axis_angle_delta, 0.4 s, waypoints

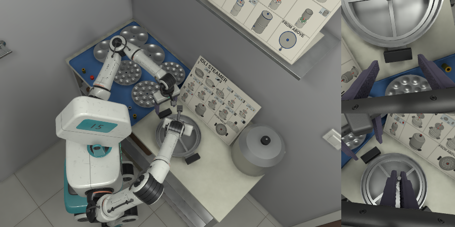R 446 134 1044, 25 49 -84, 89 -45 0, 8. L 394 276 953, 0 1 -100, -93 -36 0, 88. Base. Camera 214 -495 2394, 12 45 -88, 99 -15 6

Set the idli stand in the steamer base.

right position: 0.1 0.3 -0.7; rotation: -0.89 0.45 0.03 1.3; gripper: 0.0
left position: 0.0 0.0 0.0
base: 0.0 0.0 0.0
